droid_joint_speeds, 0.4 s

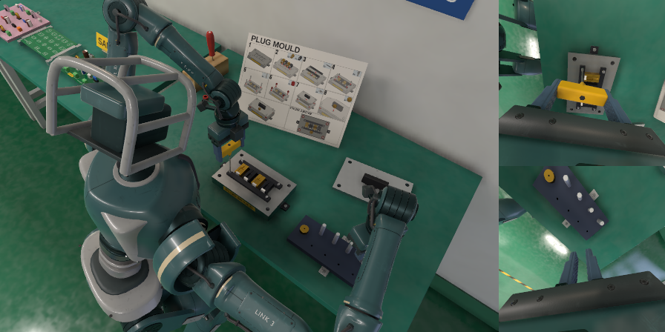R joints 130 76 -108 105 -75 109 -46, 381 -401 181, -1 0 -100, 97 -24 -1, 16. L joints 157 15 -130 122 -32 56 163, 304 55 158, 1 -3 -100, 99 15 0, 75. Torso joints 259. Base. Camera -48 -517 944, 37 49 -79, 82 -57 2

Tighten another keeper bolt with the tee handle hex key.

[0.00, 0.00, 0.00, 0.00, 0.00, 0.00, 0.00, 0.86, -0.06, 0.03, 0.04, 0.01, -0.08, 0.01, -0.17, 0.40, -0.001, 0.000, 0.000, 0.000]
